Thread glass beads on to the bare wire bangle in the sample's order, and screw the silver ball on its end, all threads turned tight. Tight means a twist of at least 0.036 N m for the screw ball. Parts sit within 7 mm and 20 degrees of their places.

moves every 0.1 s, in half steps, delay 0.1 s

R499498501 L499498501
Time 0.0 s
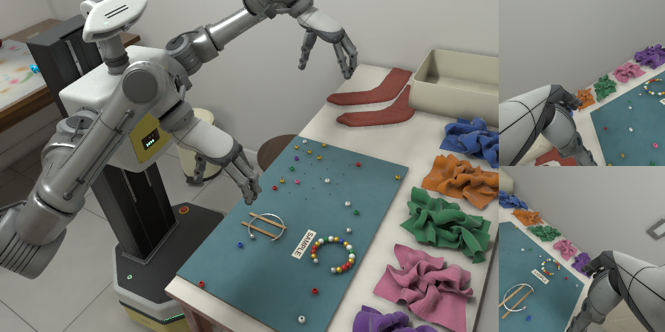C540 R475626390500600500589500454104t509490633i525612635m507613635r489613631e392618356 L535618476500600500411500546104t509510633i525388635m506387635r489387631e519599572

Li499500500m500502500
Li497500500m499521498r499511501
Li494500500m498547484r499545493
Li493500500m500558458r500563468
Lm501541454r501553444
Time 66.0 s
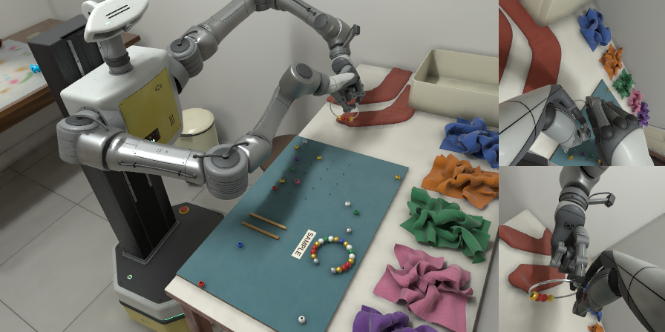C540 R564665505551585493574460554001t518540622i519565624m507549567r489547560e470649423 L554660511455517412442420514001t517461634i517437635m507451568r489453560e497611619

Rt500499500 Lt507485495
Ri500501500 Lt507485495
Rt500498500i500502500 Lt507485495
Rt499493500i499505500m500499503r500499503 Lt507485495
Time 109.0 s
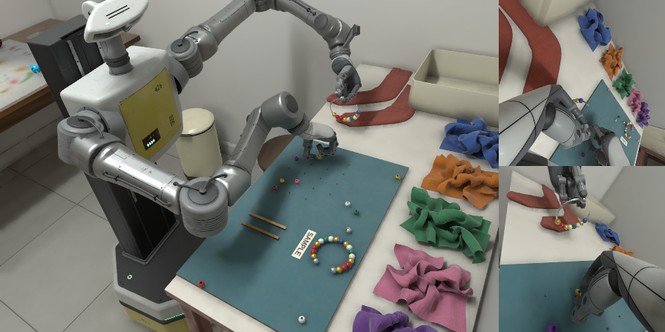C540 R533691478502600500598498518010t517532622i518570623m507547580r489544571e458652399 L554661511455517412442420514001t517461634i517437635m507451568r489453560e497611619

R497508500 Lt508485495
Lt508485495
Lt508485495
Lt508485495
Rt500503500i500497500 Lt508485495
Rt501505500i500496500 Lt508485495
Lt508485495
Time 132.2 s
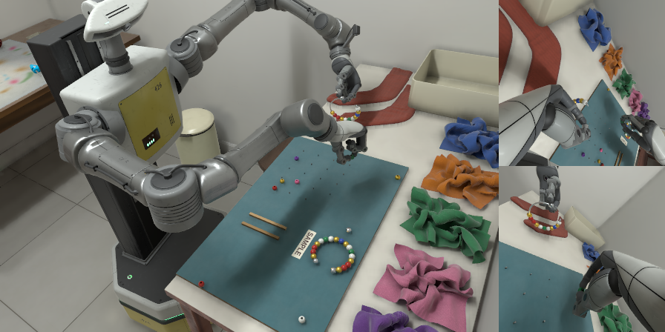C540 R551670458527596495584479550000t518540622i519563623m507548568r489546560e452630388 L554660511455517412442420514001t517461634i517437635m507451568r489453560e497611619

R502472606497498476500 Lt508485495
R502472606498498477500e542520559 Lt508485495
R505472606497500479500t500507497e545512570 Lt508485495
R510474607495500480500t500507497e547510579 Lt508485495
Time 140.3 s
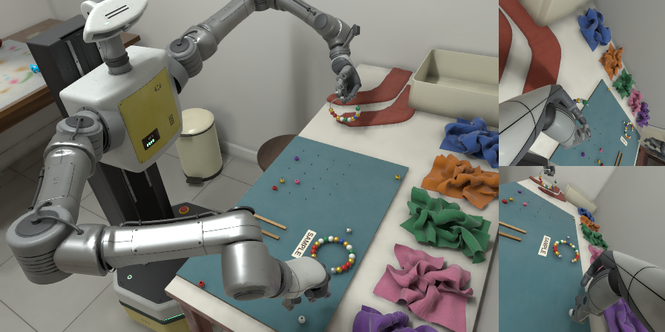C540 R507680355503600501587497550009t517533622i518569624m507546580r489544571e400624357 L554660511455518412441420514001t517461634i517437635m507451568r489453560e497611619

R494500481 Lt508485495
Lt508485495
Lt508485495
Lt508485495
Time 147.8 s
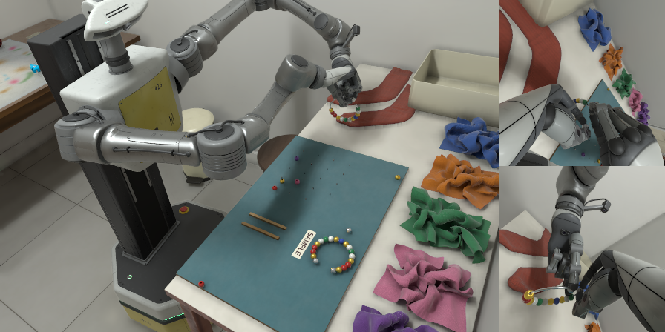C540 R561661506550586491576461552000t518539622i519562623m507549568r489547560e470631421 L554660511455517412442420514001t517461634i517437635m507451568r489453560e497610619

Rt500507497 Lt507485495
Rt500507498 Lt507485495
R497496500t500507498 Lt507485495
Rt500507498 Lt507485495
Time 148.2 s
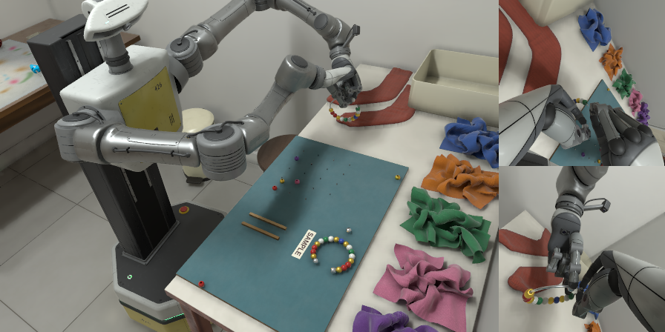C540 R561661505550586491576461552000t518539622i519562623m507549568r489547560e470631420 L554660511455517412442420514001t517461634i517437635m507451568r489453560e497610619

R500500500t500507497 Lt507485495
R503508500499498499500t500507497 Lt507485495
R506514500t500507498 Lt507485495
R506514500500498500500t500507498 Lt507485495
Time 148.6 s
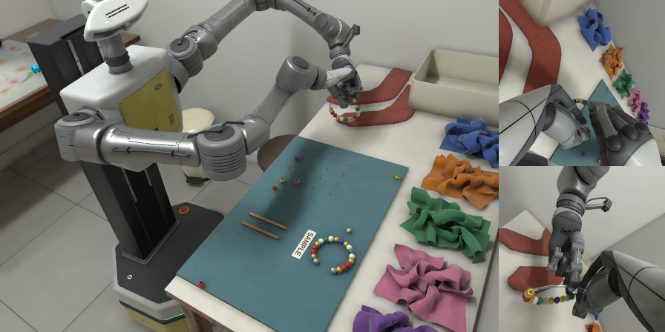C540 R562662505551586491575461553000t518539622i519562623m507549568r489547560e470633421 L554661511455517412442420514001t517461634i517437635m507451568r489453560e497610619

R504510499t500507498 Lt507485495
R503508497t500507497 Lt507485495
R503506497t500507497 Lt507485495
Rt500507497 Lt507485495
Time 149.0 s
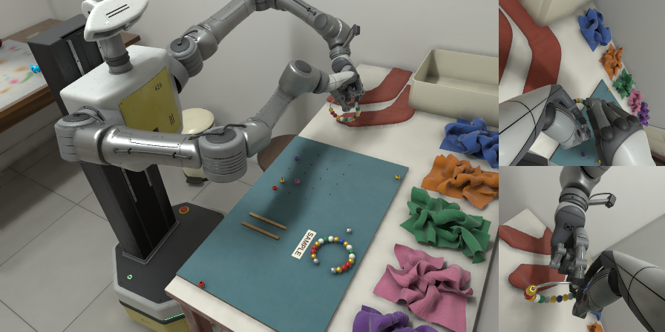C540 R564665505551586491575461554000t518539622i519562623m507549568r489547560e470634421 L554660511455517412442420514001t517461634i517437635m507451568r489453560e497610619

Rt499507498i501494498 Lt507485495
Rt499507498 Lt507485495
Rt499507498 Lt507485495
R499500499t499508497i501493497 Lt507485495
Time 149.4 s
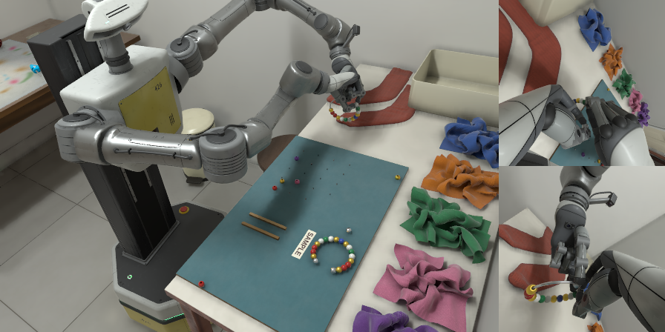C540 R564665505551586491575461554000t518539622i519562624m507549568r489547560e470634421 L554660511455517412442420514001t517461634i517437635m507451568r489453560e497610619

R500506497t500508497 Lt507485495
R503510497503498506500t499508497 Lt507485495
R507510496509496519500t499508497 Lt507485495
R507506496514496528500t499508497 Lt507485495
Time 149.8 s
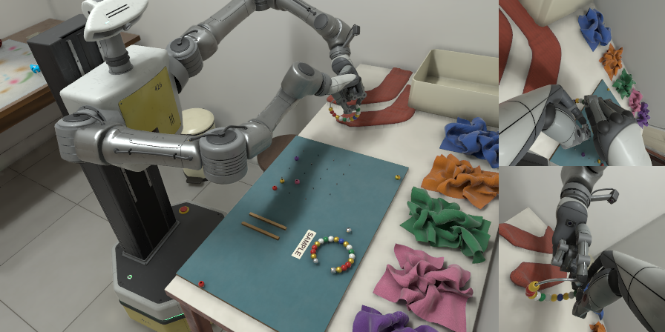C540 R565667505546589494576464554000t518539622i519562624m507549568r489547560e470634422 L554661511455517412442420514001t517461634i517437635m507451568r489453560e497610619

R506506497514496528500t499508497 Lt507485495
R503502497512496522500t499508497 Lt507485495
Rt499508497 Lt507485495
Rt499508497 Lt507485495
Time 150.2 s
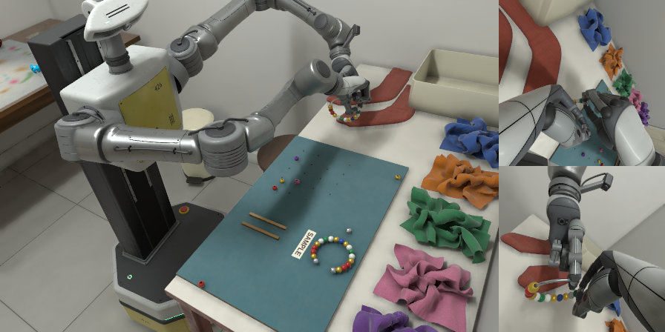C540 R566669505531595502580472553000t518539622i519562624m507549568r489547560e471631423 L554661511455517412442420514001t517461634i517437635m507451568r489453560e497610619

Rt499508497 Lt507485495
R497498500t499508497 Lt507485495
Rt500504499i501496499 Lt507485495
Rt500501500i500499500 Lt507485495
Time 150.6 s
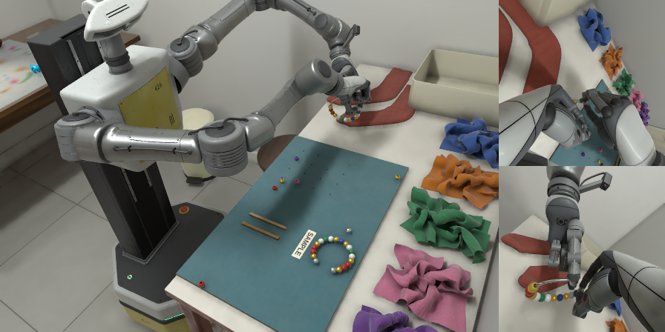C540 R566669505532595502580472553000t518539622i519562624m507549568r489547560e471631423 L554660511455517412441420514001t517461634i517437635m507451568r489453560e497610619

Rt500499500i500501500 Lt507485495
Lt507485495
Rt500499499i500501499 Lt507485495
Rt500499500 Lt507485495
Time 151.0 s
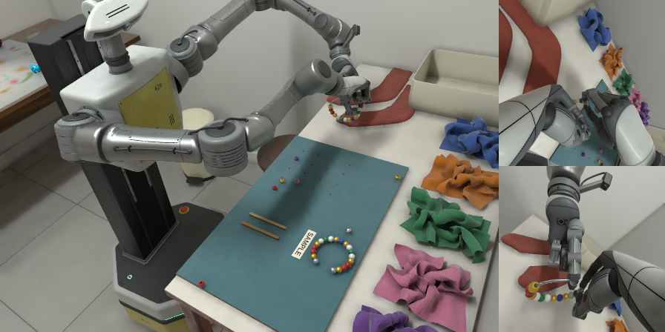C540 R566669505532595502580472553003t517537622i519564624m507549568r489547560e471631423 L554660511455517412441420514001t517461634i517437635m507451568r489453560e497610619

Rt499495500i499505500 Lt507485495
Rt499495500i499506500m500499505r500498505 Lt507485495
Ri499504500m500499506 Lt507485495
Rt500499500m500500506r500499506 Lt507485495
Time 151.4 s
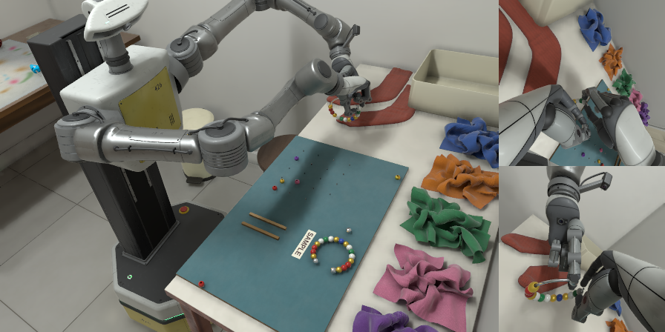C540 R566669505532595502580472553010t517532622i518569624m507548572r489545564e471631423 L554661511455517412442420514001t517461634i517437635m507451568r489453560e497610619

R494494500499500499500m500500506r500499506 Lt507485495
R492488500497500494500m500499506r500499505e500496500 Lt507485495
R486480502494502487500m500500502e497494494 Lt507485495
R479472503490504480500m500500502r500500502 Lt507485495
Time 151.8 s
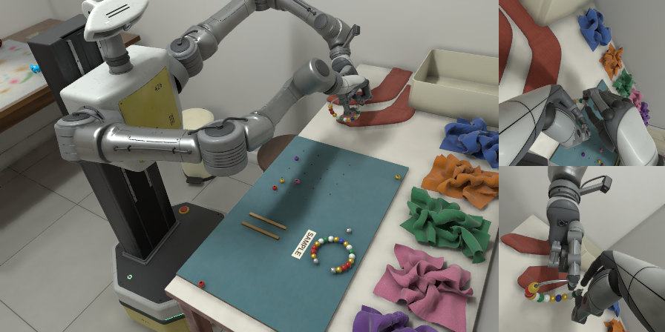C540 R565667505536593500579470553010t517532622i518569624m507547578r489544570e470630422 L554661511455517412442420514001t517461634i517437635m507451568r489453560e497610619

R471468494488506475500r500500501 Lt507485495
R460470471488504475500 Lt507485495
R459484440492504485500 Lt507485495
R473506414499508499500m500500501e472504431 Lt507485495
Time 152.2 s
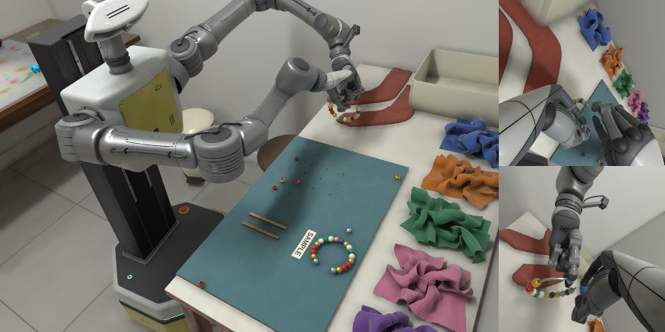C540 R558661499550586492576462553010t517532622i518569624m507547579r489544571e467631414 L554660511455517412442420514001t517461634i517437635m507451568r489453560e497611619

R499522401505512512500e473500441 Lt507485495
R529532401507516523500e485496468 Lt507485495
R550536406510518529500 Lt507485495
R560532411511520530500 Lt507485495
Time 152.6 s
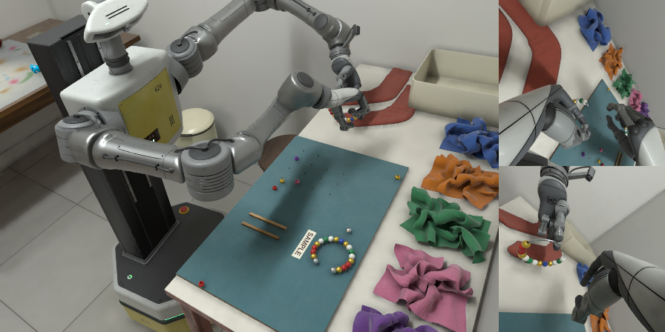C540 R562668479537593492585470543010t517532622i518569624m507547580r489544571e463630405 L554660511455517412441420514001t517461634i517437635m507451568r489453560e497610619

R562536411511522530500 Lt507485495
R564534412510522529500 Lt507485495
R562534417510522526500 Lt507485495
R556530425509520524500 Lt507485495
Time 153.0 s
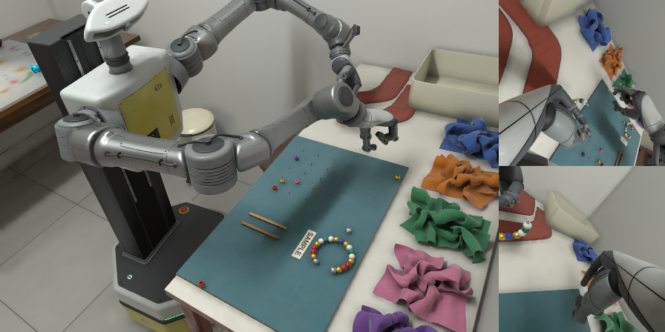C540 R575676461515599496595487527010t517532622i518569624m507547580r489544571e466630411 L554661511455517412441420514001t517461634i517437635m507451568r489453560e497610619

R546524437508516520500 Lt507485495
R535516452506512516500 Lt507485495
R520512468504508510500 Lt507485495
R506504486 Lt507485495
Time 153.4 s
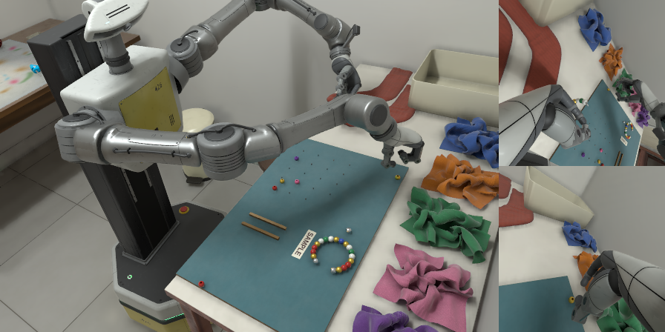C540 R583681450501600501598499518010t517532622i518569624m507547580r489544571e471632424 L554661511455517412442420514001t517461634i517437635m507451568r489453560e497610619

Lt507485495
Lt507485495
Lt507485495
Lt507485495
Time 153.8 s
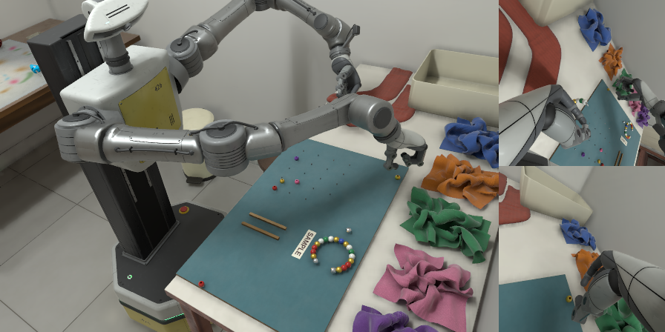C540 R583681450501600500598499518010t517532622i518569624m507547580r489544571e471632424 L554660511455517412442420514001t517461634i517437635m507451568r489453560e497610619

Lt507485495
R493498501 Lt507485495
Lt507485495
Lt507485495
Lt507485495
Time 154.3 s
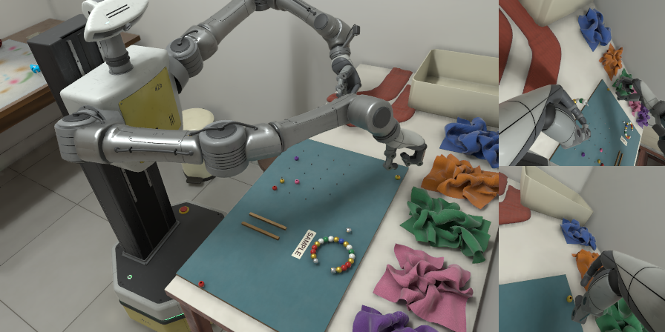C540 R583681450502600500598499518010t517532622i518569624m507547580r489544571e471632424 L554661511455517412442420514001t517461634i517437635m507451568r489453560e497610619

Lt507485495
R494500500 Lt507485495
R494516500 Lt507485495
R494534500 Lt507485495
R493542501e503522506 Lt507485495
R493538501e504518507 Lt507485495
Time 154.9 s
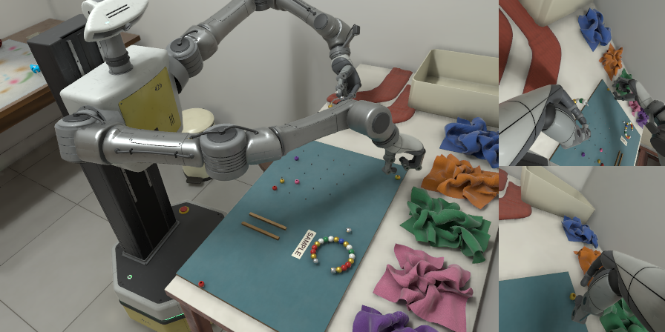C540 R583687450501600500598499518010t517532622i518569624m507547580r489544571e471635423 L554661511455517412442420514001t517461634i517437635m507451568r489453560e497610619

R494528500 Lt507485495
R494520500 Lt507485495
R496510501 Lt507485495
Lt507485495
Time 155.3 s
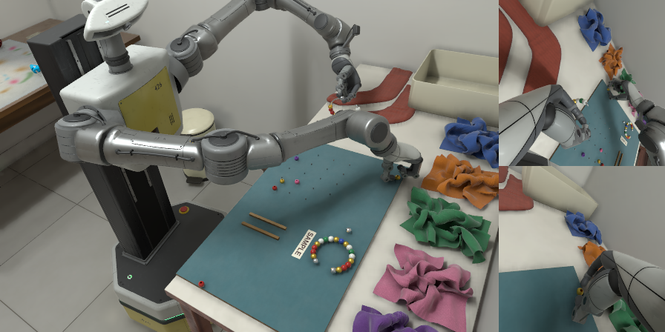C540 R582692450501600500598499518009t517532622i518569624m507547580r489544571e471637423 L554661511455517412441420514001t517461634i517437635m507451568r489453560e497610619

Lt507485495
Lt507485495
Rt500501500i500499500 Lt507485495
R496498498t501504500i501495500 Lt507485495
Lt507485495
Rt501504500i501495500 Lt507485495
Rt500504500i500495500 Lt507485495
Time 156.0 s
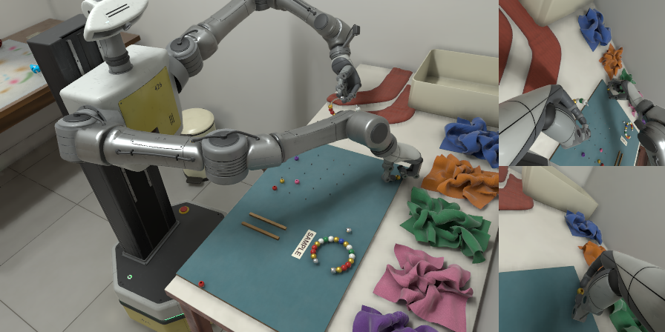C540 R583692450502600500598498518004t517536622i519565624m507547580r489544571e471637423 L554661511455517412442420514001t517461634i517437635m507451568r489453560e497610619

Rt501504500i500495500 Lt507485495
Rt500499500i500499500 Lt507485495
R494500500t500502499i501497498m500500499r500500499 Lt507485495
Rt500505498i501494497m500500497r500500497 Lt507485495
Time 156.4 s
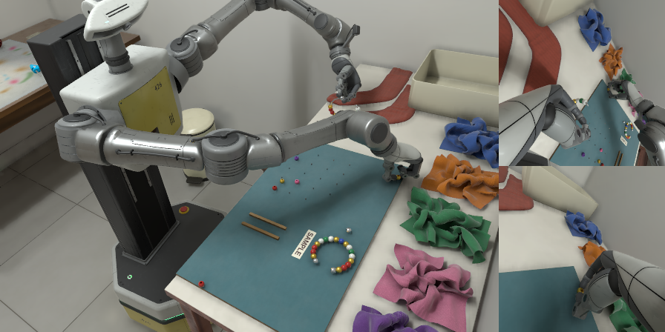C540 R583692450502600500598498518002t517537622i519563624m507547580r489544571e471637423 L554660511455517412441420514001t517461634i517437635m507451568r489453560e497610619

Rt501508498i501493497m500500496 Lt507485495
Rt501507498r500500497 Lt507485495
R496492498t500508498m500500497r500500497 Lt507485495
R496484498t500507498m500500497r500500497 Lt507485495
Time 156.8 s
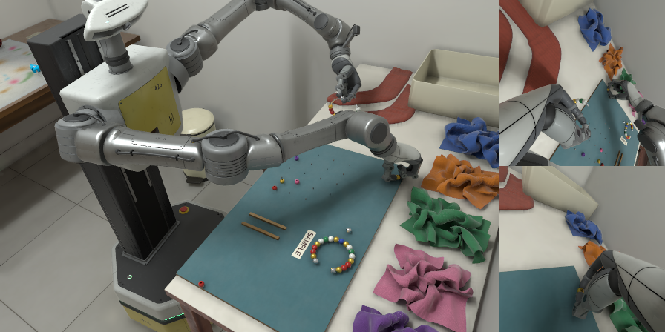C540 R582692450501600500598499518000t518538622i519562623m507547576r489544568e471637423 L554660511455517412441420514001t517461634i517437635m507451568r489453560e497610619

R496470501t500507498i501493497m500500497r500500497 Lt507485495
R493456504t500507498m500500497r500501497 Lt507485495
R484440518497496494500 Lt507485495
R470432535495492488500t500507498m500500497r500501497 Lt507485495
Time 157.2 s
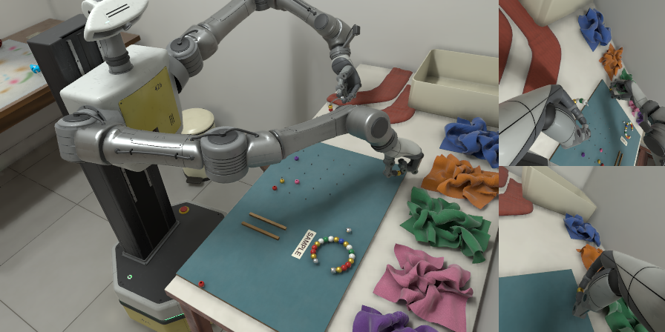C540 R582686451502600500598498518000t518539622i519562623m507547572r489544564e470633421 L554661511455517412442420514001t517461634i517437635m507451568r489453560e497610619

R453436559492486480500t500507497m500500497 Lt507485495
R440446576490482474500e479476447 Lt507485495
R432456586490480471500t500507497m500501498r500501499e478480455 Lt507485495
R431460590490478471500t500507498e485494468 Lt507485495
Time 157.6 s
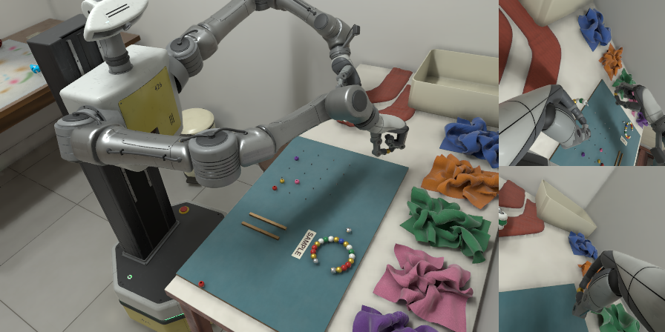C540 R573673464518598494595484529000t518539622i519562623m507547569r489545561e465627409 L554660511455517412442420514001t517461634i517437635m507451568r489453560e497611619

R432462592491478473500e492504483 Lt507485495
R435460592491478473500 Lt507485495
R440466592490478474500t500507498r500501499 Lt507485495
R452466595490480474500t500507497 Lt507485495
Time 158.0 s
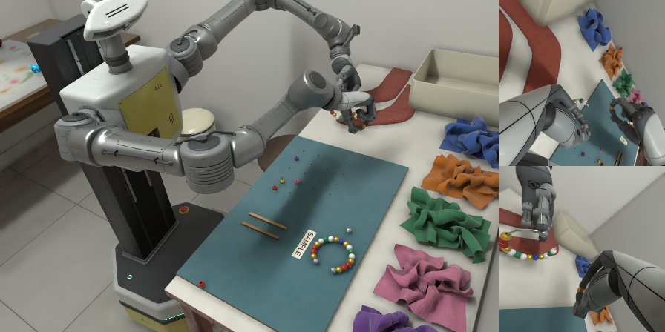C540 R561665483539592491584468544000t518539622i519562623m507548568r489546561e464628407 L554661511455517412442420514001t517461634i517437635m507451568r489453560e497610619

R479474592492486480500t500507497 Lt507485495
R503486584496490490500t500507497e525498561 Lt507485495
R517494563499496496500t500507498 Lt507485495
R518496543t500507498 Lt507485495
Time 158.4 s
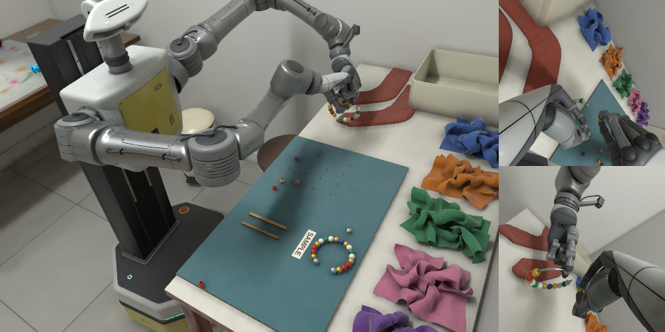C540 R559660502550586491575462554000t518539622i519562623m507548568r489547560e468628417 L554661511455517412442420514001t517461634i517437635m507451568r489453560e497610619

R510498520t500507498 Lt507485495
R503498506t500507498 Lt507485495
Rt500507497 Lt507485495
Rt500507497 Lt507485495
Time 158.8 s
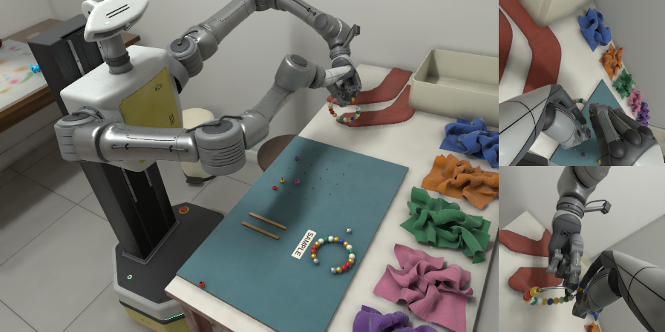C540 R561660506551586491575461553000t518539622i519562623m507548568r489547560e470628420 L554660511455517412442420514001t517461634i517437635m507451568r489453560e497610619

Rt500507497 Lt507485495
Rt500507498 Lt507485495
Rt500507498 Lt507485495
R499496499t500507498 Lt507485495
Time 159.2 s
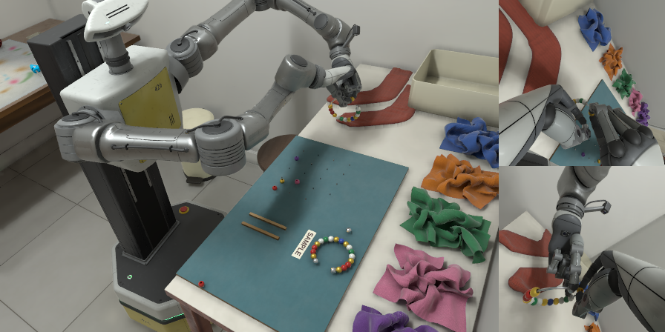C540 R561660506551586491575461553000t518539622i519562623m507548568r489547560e470628420 L554660511455517412442420514001t517461634i517437635m507451568r489453560e497610619

Rt500507498 Lt507485495
R499498499t500507497 Lt507485495
Rt500507497 Lt507485495
Rt500507497 Lt507485495
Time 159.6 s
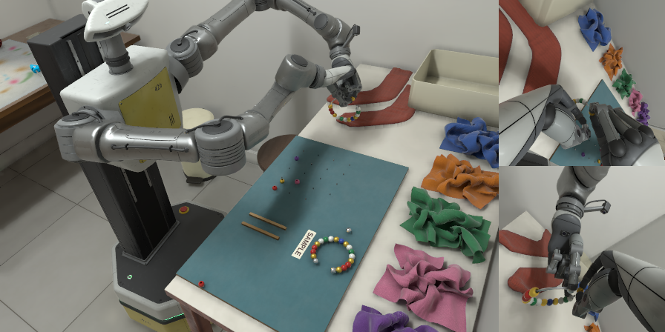C540 R561660506551586491575461553000t518539622i519562623m507548568r489547560e470628420 L554660511455517412442420514001t517461634i517437635m507451568r489453560e497610619

R497500497t500507498 Lt507485495
R502508496t499507498 Lt507485495
R506514495500498500500t499507498 Lt507485495
R506514495t499507497 Lt507485495
